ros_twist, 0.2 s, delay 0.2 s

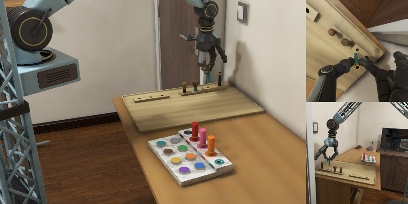R 836 -100 127, 10 1 -99, 97 24 10, 9, tips 0 -18 175, 30 109 169, 0 14 177, -30 108 169. Camera -374 -1220 690, 56 72 -41, 78 -63 -4

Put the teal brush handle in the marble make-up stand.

twist: {linear: {x: -0.159, y: -0.170, z: 0.065}, angular: {x: 0.00, y: -0.02, z: -0.02}}
gripper: {position: 0.000}
thumb: {thumb_x: 0.000, thumb_y: 0.000, thumb_z: 0.000}
index: {index_x: 0.000, index_y: -0.017, index_z: 0.006}
middle: {middle_x: 0.000, middle_y: 0.000, middle_z: 0.000}
ring: {ring_x: 0.000, ring_y: -0.010, ring_z: 0.005}
